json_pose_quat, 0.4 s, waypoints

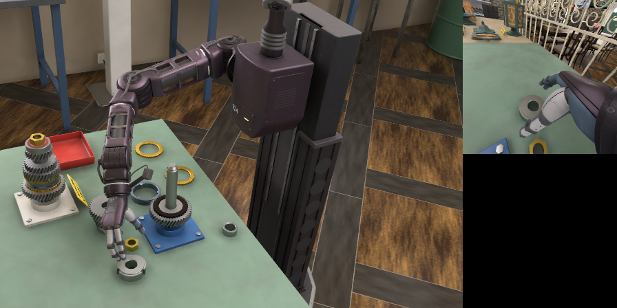R 527 197 76, -29 41 -87, 78 62 4, 81, tips 13 -10 103, 20 89 104, 5 90 105, -8 34 55, -18 32 50. Base. Camera 846 1045 992, -46 -68 -58, -86 50 10
{"arm": {"position": [0.527, 0.197, 0.076], "rotation": [0.224, -0.415, -0.873, -0.127], "gripper": 0.081, "thumb": [0.013, -0.010, 0.103], "index": [0.020, 0.089, 0.104], "middle": [0.005, 0.090, 0.105], "ring": [-0.008, 0.034, 0.055], "little": [-0.018, 0.032, 0.050]}, "base": [0.000, 0.000, 0.000]}

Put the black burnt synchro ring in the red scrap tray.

{"arm": {"position": [0.495, 0.140, 0.132], "rotation": [0.300, -0.295, -0.899, -0.120], "middle": [0.005, 0.091, 0.105], "ring": [-0.009, 0.034, 0.055]}}
